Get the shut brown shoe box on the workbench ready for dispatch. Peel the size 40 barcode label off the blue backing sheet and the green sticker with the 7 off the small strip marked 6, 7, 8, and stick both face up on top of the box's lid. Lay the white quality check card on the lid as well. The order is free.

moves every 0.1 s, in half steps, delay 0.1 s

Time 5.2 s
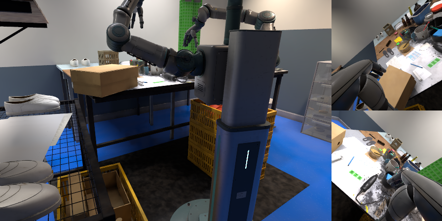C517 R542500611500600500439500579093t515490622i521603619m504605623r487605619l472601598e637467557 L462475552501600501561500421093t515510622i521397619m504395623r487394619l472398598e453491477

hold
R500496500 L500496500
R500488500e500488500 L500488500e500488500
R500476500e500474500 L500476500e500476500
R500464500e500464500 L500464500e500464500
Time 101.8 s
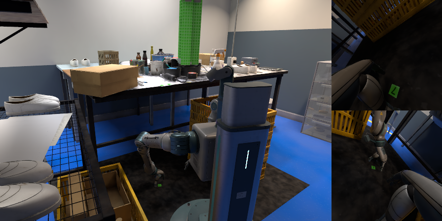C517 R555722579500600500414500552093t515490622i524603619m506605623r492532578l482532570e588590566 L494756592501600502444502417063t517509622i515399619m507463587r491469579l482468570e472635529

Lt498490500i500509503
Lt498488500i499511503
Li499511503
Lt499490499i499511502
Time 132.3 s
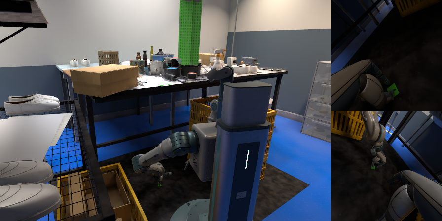C517 R555722579500600500414500552093t515490622i524603619m506605623r492532578l482532570e588590566 L494758593501600495507495400002t515467622i516437622m507464587r492468578l482468570e469656507

L499498502468500500500
L499500502468500500500
L500504500477500498500
L500508500484500498500
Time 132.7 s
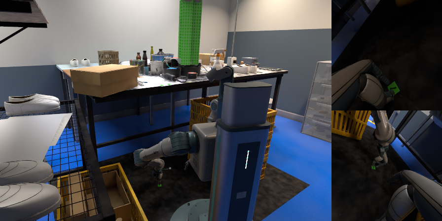C517 R555722579500600500414500552093t515490622i524603619m506605623r492532578l482532570e588590566 L493758593501597474507474404003t515468622i516437622m507464587r492468578l482468570e472653516

L500506500
hold
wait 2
L500502500
L500504500
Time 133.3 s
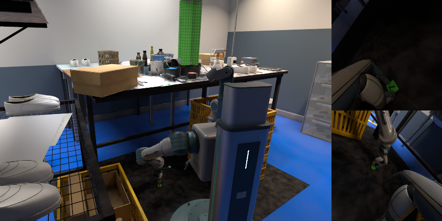C517 R555722579500600500414500552093t515490622i524603619m506605623r492532578l482532570e588590566 L493758593502595469506469405003t515468622i516437622m507464587r492468578l482468570e473653517

hold
L501506498
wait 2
L501504496i500498500
hold
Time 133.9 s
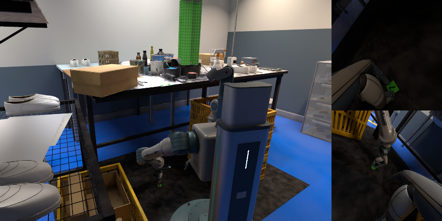C517 R555722579500600500414500552093t515490622i524603619m506605623r492532578l482532570e588590566 L493759593502595470507470405002t515468622i516438622m507464587r492468578l482468570e473653517

Li500498500
L501504498
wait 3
L501504496i500498500
L501504491
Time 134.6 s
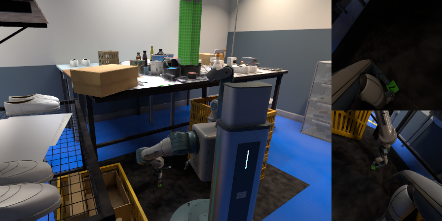C517 R555722579500600500414500552093t515490622i524603619m506605623r492532578l482532570e588590566 L493759593502595470507470405003t515468622i516437622m507464587r492468578l482468570e473653517

L501504491
L501506491i500501500
L501506488i501504500
L501506488i501506499
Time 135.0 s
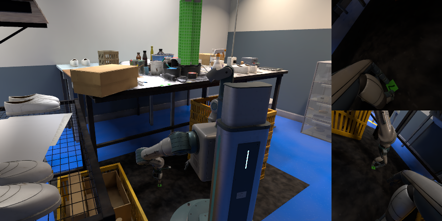C517 R555722579500600500414499552093t515490622i524603619m506605623r492532578l482532570e588590566 L494758592502595470506470405004t515468622i515435622m507464587r492468578l482468570e472653516

Li501508498
Li501509498
Li501510498
Li500499501
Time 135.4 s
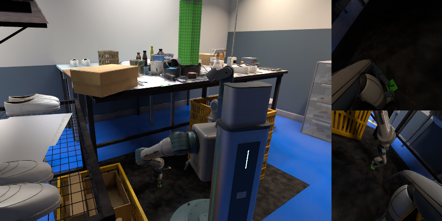C517 R555722579500600500414500552093t515490622i524603619m506605623r492532578l482532570e588590566 L494759591502595470506470405000t515468622i517444621m507464587r492468578l482468570e472653516

Li499494502
hold
L500496500t500503500i499490502
L497484500500502500500i499490501
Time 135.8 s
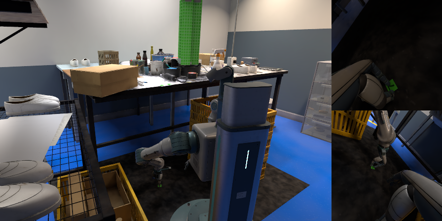C517 R555722579500600500414500552093t515490622i524603619m506605623r492532578l482532570e588590566 L494759591502595470506469405002t515468622i516439622m507464587r492468578l482468570e472653516

L493470500500508500500t500505500i499489501
L491466499498522499500t500508500i499491500
L491468496498532499500t500506500i500496500
L489468495498538499500t500511500i500491500
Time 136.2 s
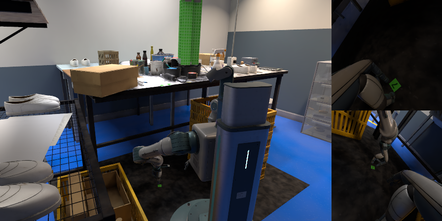C517 R555722579500600500414500552093t515490622i524603619m506605623r492532578l482532570e588590566 L492752590498595469492469405015t515476622i515427623m507464587r492468578l482468570e467648515

L486466492499538502500t500504500i500498500e482484487
L485466494500538500500t500513500i500488500
L483468493498536499500t500503500i500498500
L481466496497536500500t500514500i500487499
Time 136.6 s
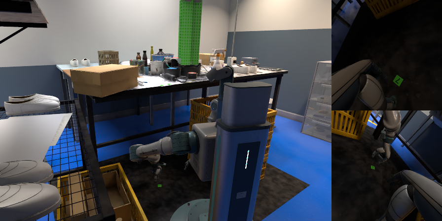C517 R555722579500600500414500552093t515490622i524603619m506605623r492532578l482532570e588590566 L488745589489595471466469411030t515486622i515419623m507464587r492468578l482468570e464644512

L480464498497538500500t500509500
L476464500497538500500t500515500i500486498
L477466498497538500500t500505499i500496499e493492495
L476466500496538502500t500512499i500489497e495494497
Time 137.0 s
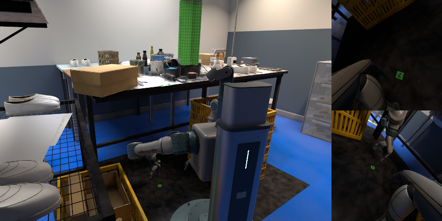C517 R555722579500600500414500552093t515490622i524603619m506605623r492532578l482532570e588590566 L483737589480595475443467425048t515498622i515407621m507464587r492468578l482468570e461641511

L477470498496536502500t500505500i500495499
L483474500497528500500t500511500i500490497
L487482501497520500500
L493492500
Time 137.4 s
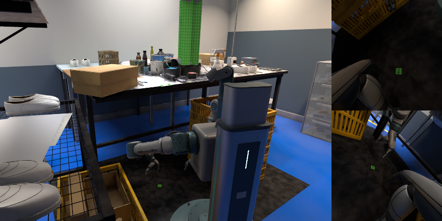C517 R555722579500600500414500552093t515490622i524603619m506605623r492532578l482532570e588590566 L479731589473594478428465440063t515508622i515398619m507464587r492468578l482468570e460639511

L497498500500502500500i501499500
hold
L500500500
hold
Le499488509
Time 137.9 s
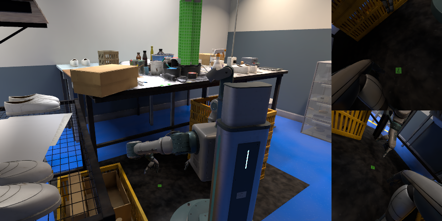C517 R555722579500600500414500552093t515490622i524603619m506605623r492532578l482532570e588590566 L478731589473594478427465441065t515510622i516397619m507464587r492468578l482468570e460639511

Le497474515
L500500500e498468520
Le499468519
Le502472518
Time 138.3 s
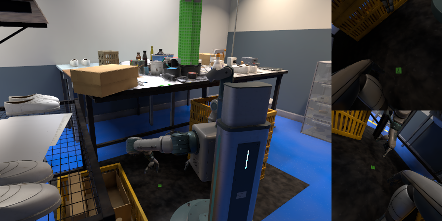C517 R555722579500600500414500552093t515490622i524603619m506605623r492532578l482532570e588590566 L478731589473594478427465441065t515510622i516397619m507464587r492468578l482468570e460634514

Le503470520
Le503470520
Le505470521
L501500498498500499500e506474516
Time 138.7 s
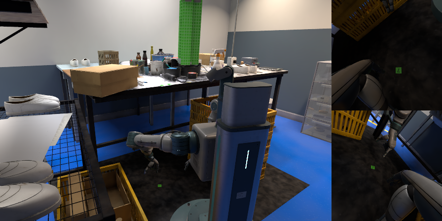C517 R555722579500600500414500552093t515490622i524603619m506605623r492532578l482532570e588590566 L478731589473594478427465441065t515510622i516397619m507464587r492468578l482468570e461626519

Le505486513
hold
hold
hold
R500508500e500508500 L500508500e500506500
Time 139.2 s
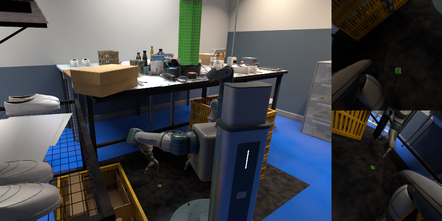C517 R555722579500600500414500552093t515490622i524603619m506605623r492532578l482532570e588590566 L478731589473594478427465441065t515510622i516397619m507464587r492468578l482468570e461625520

R500522500e500522500 L500522500e500520500
R500536500e500536500 L500536500e500536500
R500548500e499546502 L500548500e502546501
R500552500e498552503 L500552500e503548502
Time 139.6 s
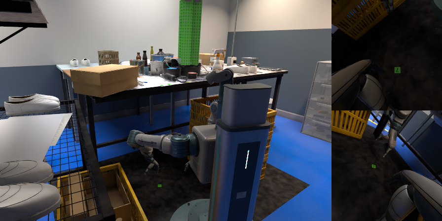C517 R555727579500600500414500552093t515490622i524603619m506605623r492532578l482532570e588595566 L478736589473594478427465441065t515510622i516397619m507464587r492468578l482468570e462629520

R500544500e499544502 L500544500e502542501
R500536500e500536500 L500536500e500536500
R500534500e500534500 L500534500e498534499
R500536500e501536498 L500536500e498536499
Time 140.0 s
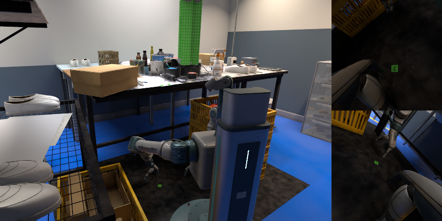C517 R555738579500600500414500552093t515490622i524603619m506605623r492532578l482532570e588607566 L478746589473594478427465441065t515510622i516397619m507464587r492468578l482468570e462640521

R500526500e502526497 L500526500e495532497
L500510500
hold
R500500500
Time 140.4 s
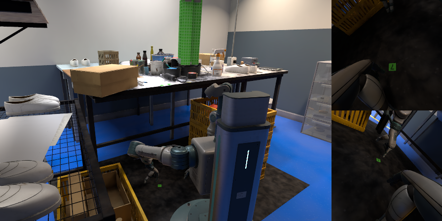C517 R555742579500600500414500552093t515490622i524603619m506605623r492532578l482532570e588610566 L478751588473594478427465441065t515510622i516397619m507464587r492468578l482468570e461645520

hold
L500502500
Lt501499500i500499500
Lt519489503i501493497m499496507r499500502
Lt549460496i504483492m497471530r498490519l499497507
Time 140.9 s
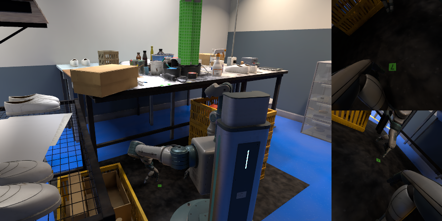C517 R555742579500600500414500552093t515490622i524603619m506605623r492532578l482532570e588610566 L478751589473594478427465441065t516510622i516397619m507464587r492468578l482468570e461644520

Lt559431479i508471481m497423533r492450539l491477527
Lt537412459i509473480m499398507r492411527l481440529
Lt496419455i507482484r493403496l480420506
Lt479448469m501460479r498438482l485438490
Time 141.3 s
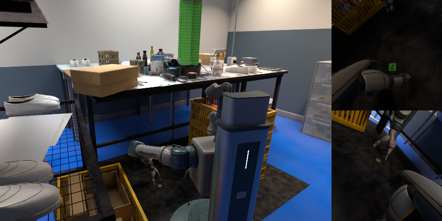C517 R555742579500600500414500552093t515490622i524603619m506605623r492532578l482532570e588610566 L478751589473594478427465441047t579434597i524367600m503378619r483406618l469432602e461644520

Lt482477486i501498498m501489490l493470484
Lt491496500i501504504m500504503r501498499l497492492
Lt494507510i502511510m500549521r502522514l500506505
Lt489515516i502522517m500597503r505574515l506537516
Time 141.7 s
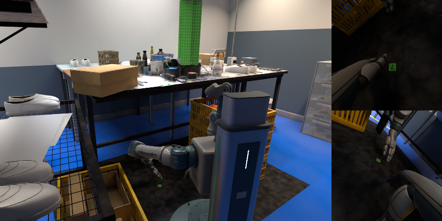C517 R555742579500600500414500552093t515490622i524603619m506605623r492532578l482532570e588610566 L478751589473594478427465441023t559398576i526363597m504357604r483365599l459386587e461644520

Lt481520515i502518513m501601474r507598485l517572503
Lt481516509m505569451r507583461l520576475
Li501508504m505525466r505542458l511551466
Lt493504501i500506503m499507482r502513473l508520471
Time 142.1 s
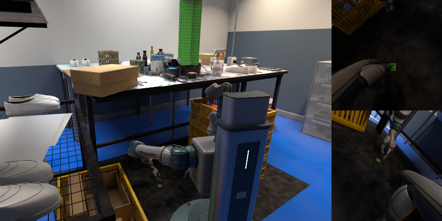C517 R555742579500600500414500552093t515490622i524603619m506605623r492532578l482532570e588610566 L478751589473594478427465441000t537418594i529384613m506468586r490467588l473463586e461644520

Lt498502500m500501492l506502489
Rt501500500i500501500 Lt499502500m499501495r500502493l503501494
Rt520507502i501507497m500504499r500500502
Rt548538497i501517492m499515496r498511521l499503509
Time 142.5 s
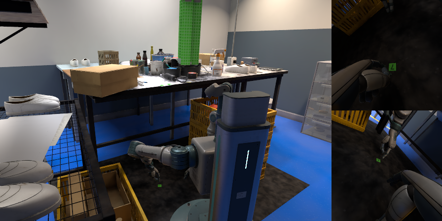C517 R555742579500600500414500552093t516490622i524604619m506605623r492532578l482532570e588610566 L478751589473594478427465441000t533421594i529390615m506471574r492474570l481471566e461644520

Rt558568480i503530480m499526490r492551540l490523528 Ll501500499
Rt538589460i502528478m498532483r490589527l480560528 Lr500500499
Rt498583454m499525484r492595497l478578505
Rt482553468r499561481l486562489
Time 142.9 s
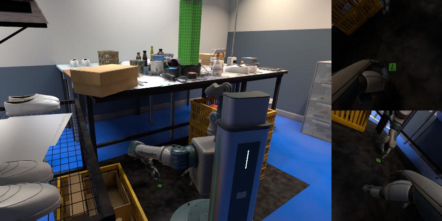C517 R555742579500600500414500552055t580565597i526634599m505635611r482594619l468568602e588610566 L478751589473594478427465441000t533422594i529390615m505471574r492474569l481472564e461644520

Rt482522488m500506495l493532483
Rt493502503i501497503m500493505r501503497l501509493
Rt493492511i502489510m500451521r502474515l501496504
Rt486486516i503480516m500404503r505425514l508461517
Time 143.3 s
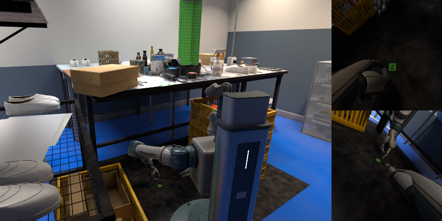C517 R555742579500600500414500552024t561600578i527637597m505640607r482634600l459616586e588610566 L478751589473594478427465441000t533422594i529390615m505471574r492474569l481472564e461644520

Rt477481515i502477516m501400474r508403485l516426502
Rt478485508i501483511m502431451r507419460l519423475
Rt485491503r505458455l523452462
Rt494497501i500496502r502488477l513485475
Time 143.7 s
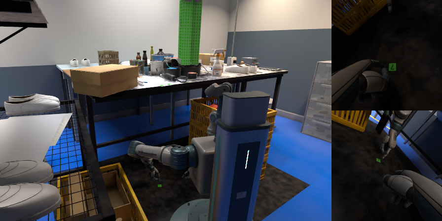C517 R555742579500600500414500552000t539583594i529614613m506536594r490539597l469545594e588610566 L478751589473594478427465441000t533422594i529390615m505471574r492474569l481472564e461644520

Rt499498501m500499494l502497491
R496500502r500499497l501499497 L499500502500502500500
R482502512497494493500t500498500r500499497e509502504 L494502501500508500500
R463504521494488488500l501499497e516502509 L492502501499516502500
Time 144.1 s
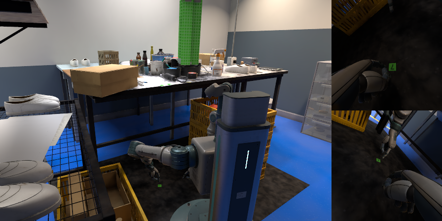C517 R554742580500600500414500551000t533579595i529610615m506529575r492526573l481529567e589610566 L478751589473594478426465442000t533422594i529390615m505471574r492474569l481472564e462645520

R442506530491484481500r500500497e507512507 L487504501499526502500
R432506537489480477500l501500498e495524507 L483504503499532504500
R442504533491482481500e499526509 L480508503498534503500
R458500524495488487500 L480506503498534503500
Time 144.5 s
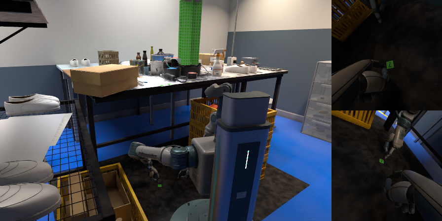C517 R542744587515599494409516539000t533578595i529610615m506529574r492526570l481528565e590614568 L475752589467593484417463458000t533422594i529390615m505471574r492474569l481472564e463648522

R479500512497494493500 L486504502498528503500
L489502502499518502500
L496502502500510500500
hold
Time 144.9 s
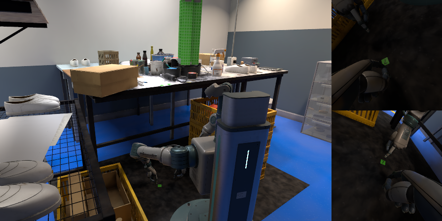C517 R539744589520598493409521535000t533578595i529610615m506529574r492526569l481529564e589616568 L472753590463592489411462474000t533422594i529390615m505471574r492474569l481472564e464649523

L500500500
hold
R496502499498498499500
R479510502497496493500
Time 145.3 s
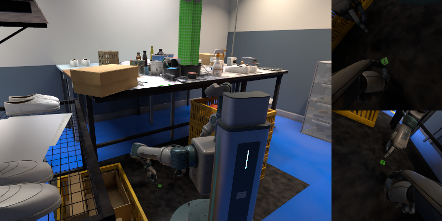C517 R539744589520598493409521535000t533578595i529610615m506529574r492526569l481529564e589616568 L472753590463592490411461475000t533422594i529390615m505471574r492474569l481472564e464649523

R458520504496492488500
R434530507496484482500
R421534508494482481500
R429530504496484482500e470590486 Le500498500
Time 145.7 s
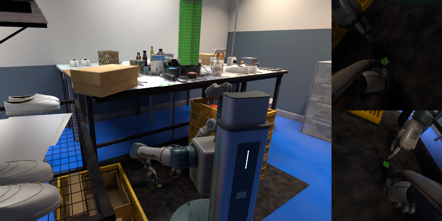C517 R528749590530595492409531526000t533578595i529610615m506529574r492526569l481529564e585624567 L472753590463592489411461475000t533422594i529390615m505471574r492474569l481472564e464649523

R453520504498490486500e485570487
R477510505e490538490
R493504503500498500500
hold
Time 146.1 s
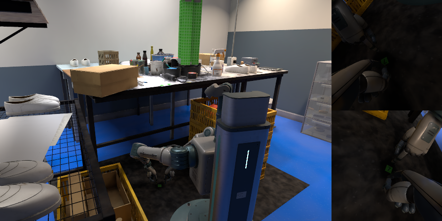C517 R519752590539592491410540519000t533578595i529610615m506529574r492526569l481529564e580640565 L472753590463592490411461475000t533422594i529390615m505471574r492474569l481472564e464649523

hold
R484506498501500498500 L509508501500500503500
R472514498500500497500e489542485 L515514503499500504500
R481512496500500497500e495532489 L510510503
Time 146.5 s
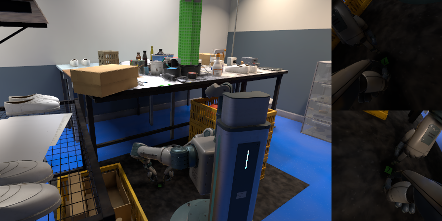C517 R516754590539592491410540519000t533578595i529610615m506529574r492526569l481529564e579644563 L473754590461592489412460475000t533422594i529390615m505471574r492474569l481472564e466649524

hold
hold
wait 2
L501502498
R500502500
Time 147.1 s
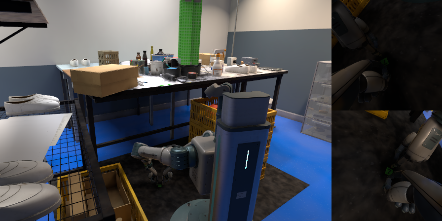C517 R516754590540591492411541519000t533578595i529610615m506529574r492526569l481529564e579645563 L474755591461592489412460475000t533422594i529390615m505471574r492474569l481472564e466650525

L500502500
R500502500
R500502500 L500502500
hold
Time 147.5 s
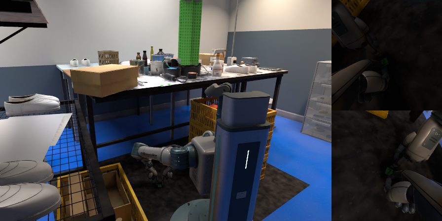C517 R516755590540591492411541519000t533578595i529610615m506529574r492526569l481529564e578646562 L474755590461592489412460475000t533422594i529390615m505471574r492474569l481472564e466650525

R500502500 L500502500
R500502500 L500502500
R500504500
L500502500
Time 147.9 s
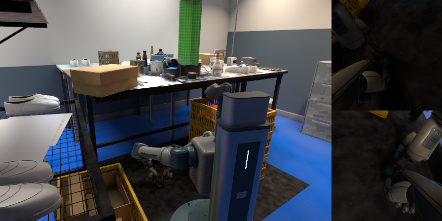C517 R516755590540591492411541519000t533578595i529610615m506529574r492526569l481529564e578646562 L474755590461592489412460475000t533422594i529390616m505471574r492474569l481472564e466650525

hold
hold
R497500500503498500500 L503502500503502502500
R496502499511494498500 L504500498511504505500
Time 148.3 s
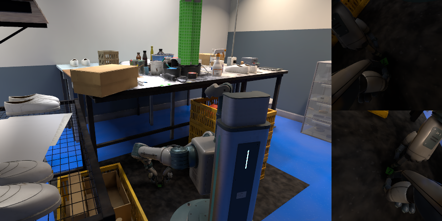C517 R516755590540591492411541519000t533578595i529610615m506529574r492526569l481529564e578647562 L474755591461592490412460475000t533422594i529390616m505471574r492474569l481472564e466650525

R497504498514494498500 L504500498511506505500
R497504498 Li500498500
hold
R500502500 Li500497499
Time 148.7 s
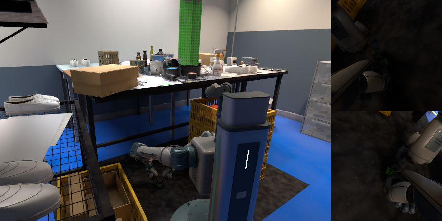C517 R515756590541591499410540519000t533578595i529610616m506529574r492526569l481529564e576645561 L474755591459591496412459475000t533422594i529391617m505471574r492474569l481472564e464648523

hold
hold
R501504498
R501502498i499501500 Li500497498
Ri499501500
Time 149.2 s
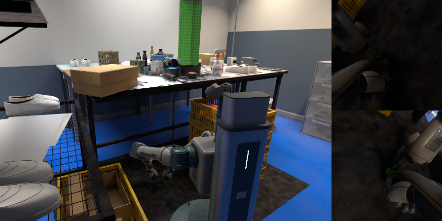C517 R515756590540591499410540519000t533578595i529610616m506529574r492526569l481529564e576645561 L474755591459591496412459475000t533422594i529391616m505471574r492474569l481472564e464648523

Li500496498
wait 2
L502502501
L504502501
hold
L506502499
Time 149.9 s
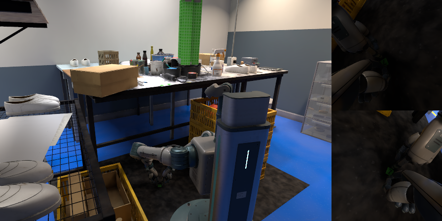C517 R515756590540591499410540519000t533578595i529610616m506529574r492526569l481529564e576645561 L475755591459591496412459475000t533422594i529389616m505471574r492474569l481472564e464648523

L507500500
L507502500
L506502502i501496498
L507502500
